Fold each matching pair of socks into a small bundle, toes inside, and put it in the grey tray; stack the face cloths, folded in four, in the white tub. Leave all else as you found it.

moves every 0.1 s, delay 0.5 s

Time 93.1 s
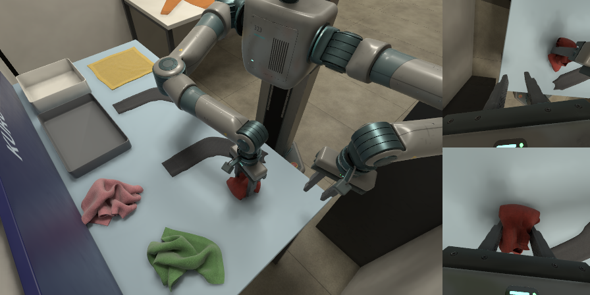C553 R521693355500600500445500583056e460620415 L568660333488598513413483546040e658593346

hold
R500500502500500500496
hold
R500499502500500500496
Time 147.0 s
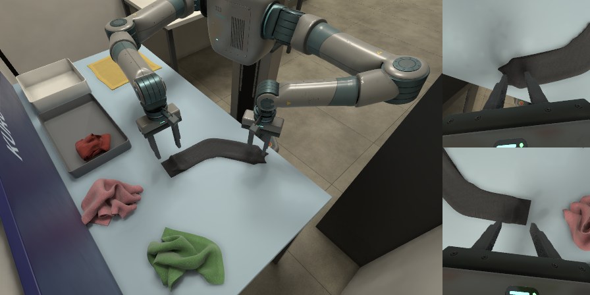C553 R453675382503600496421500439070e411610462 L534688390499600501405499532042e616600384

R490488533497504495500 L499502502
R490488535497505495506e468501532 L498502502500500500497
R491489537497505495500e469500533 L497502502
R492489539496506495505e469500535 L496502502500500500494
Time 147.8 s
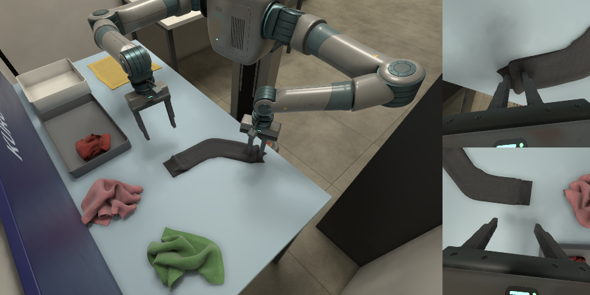C553 R446667397510599489417502444092e393610476 L533692390499600501405498532030e615601383

R495490540497506495500 L495502503
R495491539498506495506 L496502503500500500495
R496492537498506496500 L495502503
R496493534498505496505 L496502503500500500495
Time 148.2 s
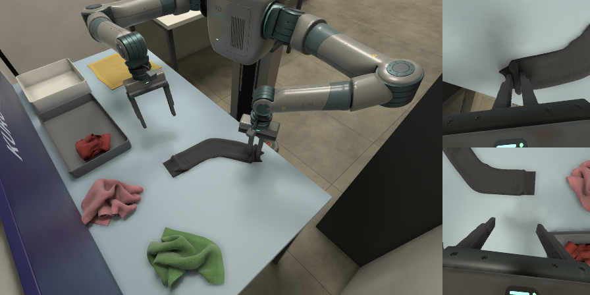C553 R443663411515597483414505450103e382611491 L532692391498600501405498532019e614601382

R497494531498504496500 L497502502500500500495
R497494528498504496506 L498502502
R497494524
R497495519499503497500
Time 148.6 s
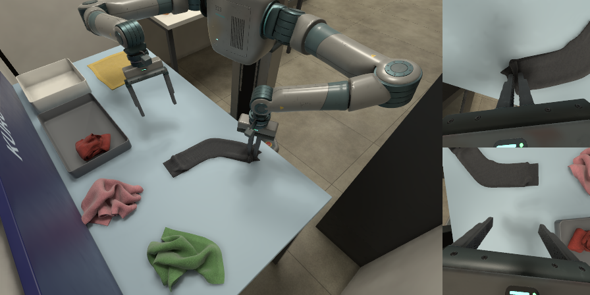C553 R442661422519596479411508455114e375612502 L530692391498600501405498532010e612601381

R498497513
hold
hold
hold
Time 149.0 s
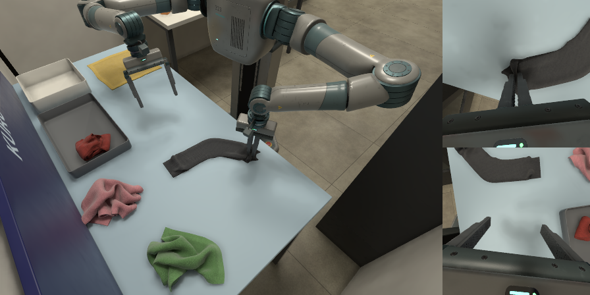C553 R441659432522595475409510460125e371613511 L529692391498600501405498532007e611600381

hold
R500499501
hold
hold
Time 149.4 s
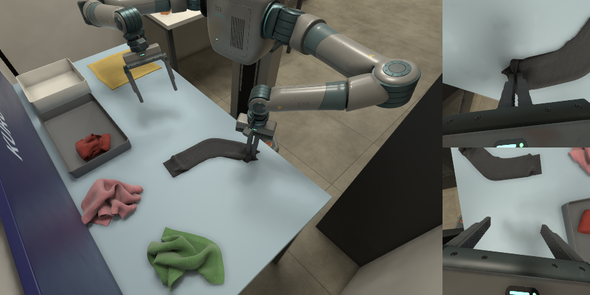C553 R440658435523594474409512461125e369613515 L529692391498600501405498532007e611600381

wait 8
L497494501500498498500
L494487501500495496500
L490481501500493495500
L487477501500492494500
L484476501500491494500
L481476500500491493500e462478489
L477477500500491493500
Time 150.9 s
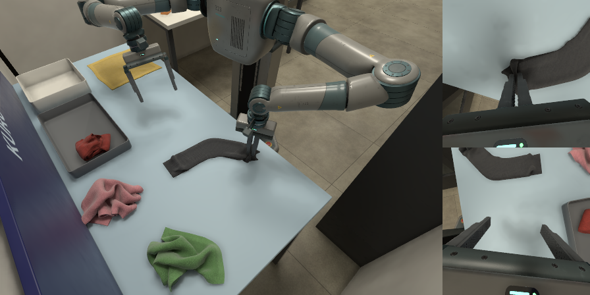C553 R440658435523594475409512461125e369613515 L529691391499600501405499531007e610600380

L475478500500490492500
L472479500500490492500
L470480500500490492500
L467482499500490492500
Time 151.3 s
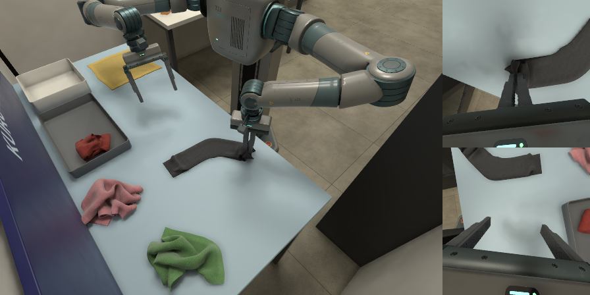C553 R440658435523594475409512461125e369613515 L526686391504600501403504524007e604596378

L465484500500489492500
L463487499500489492500
L462491500500489492500
L462494499500489492500
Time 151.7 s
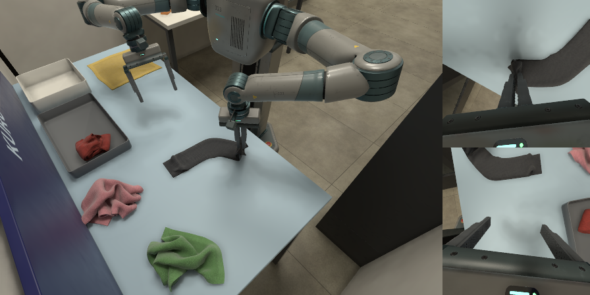C553 R440658435523594475409512461125e369613515 L518679391512599502402512514007e591589375

L461497500500489492500e442495502
L462500499500489492500
L462503499500489492500
L464506499500489493500
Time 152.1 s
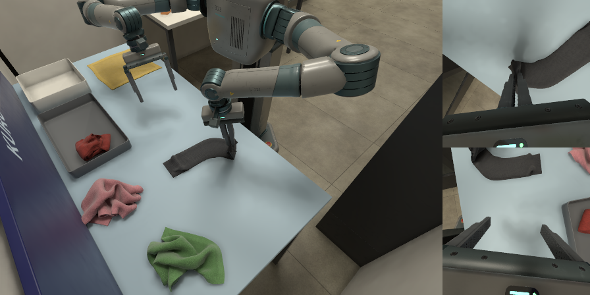C553 R440658435523594475409512461125e369613515 L507674390521598505402521502007e571584373

L466509500500490493500
L469512500500490493500
L471514500500490493500
L474515499500490493500
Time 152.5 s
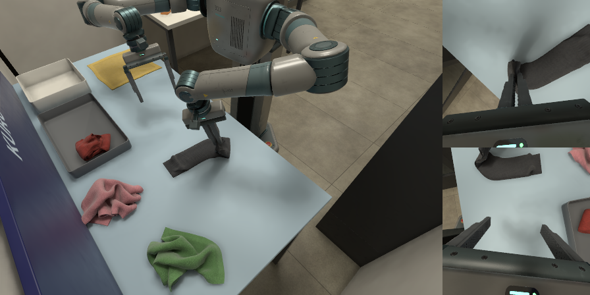C553 R440658435523594475409512461125e369613515 L496673390528596507405529492007e558583373

L477517499500490493500
L480518499500491493500
L483518500500491493500
L485518500500492494500
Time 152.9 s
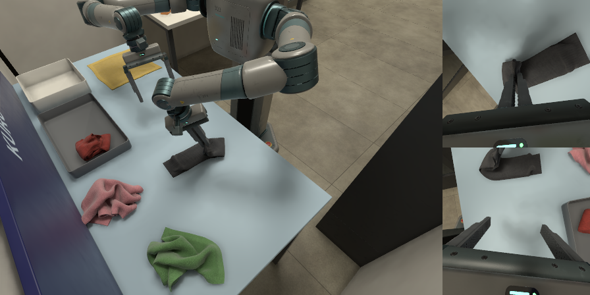C553 R440658436523594474409512461125e369613515 L485676389535593512409537482007e542585375

L489517501500492495500
L493512501
L497507501499497498500
hold
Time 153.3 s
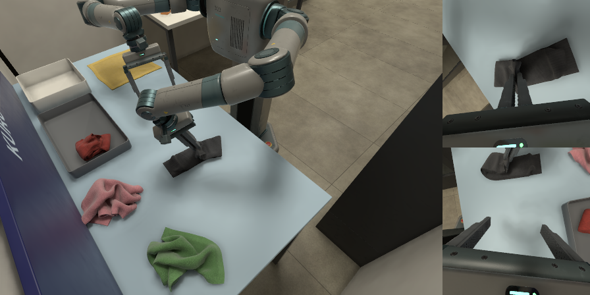C553 R440658436523594474409512461125e369613515 L478681389541590516414544473007e530591377

hold
hold
hold
hold
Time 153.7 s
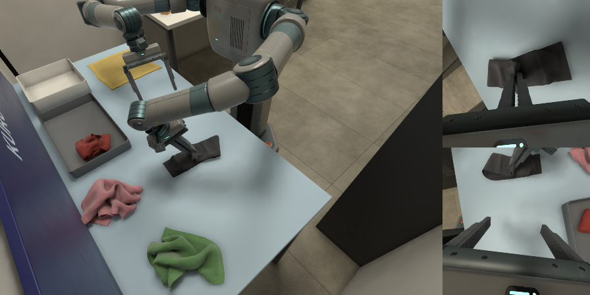C553 R440658436523594474409512461125e369613515 L473686389545587520420549466006e523596379

L501499500
Le495499502
L502500500
hold
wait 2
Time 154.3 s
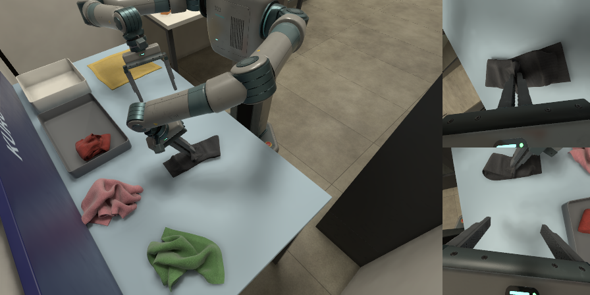C553 R440658436523594474409512461125e369613515 L473687389546587520421550465006e522597379

L499499500
L498500499500500500506
L497500499
L496500499500500500510
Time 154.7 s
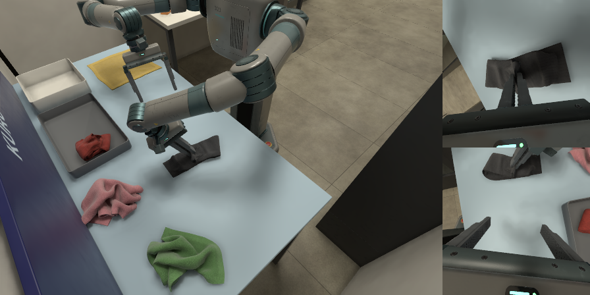C553 R440658436523594474409512461125e369613515 L473687389546587520421550465006e521596380

L496499499
L497498499500500500510
L497496499
L497494498
L496492497499499502500
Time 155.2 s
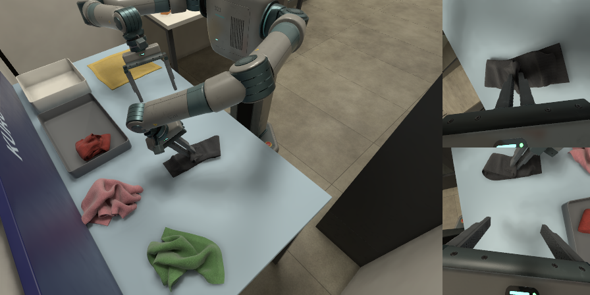C553 R440658436523594474409512461125e369613515 L472688388546587520421550465022e521596380

L495490495498498504504
L493489494496496507500
L491488492494495510500
L489487491493493512500
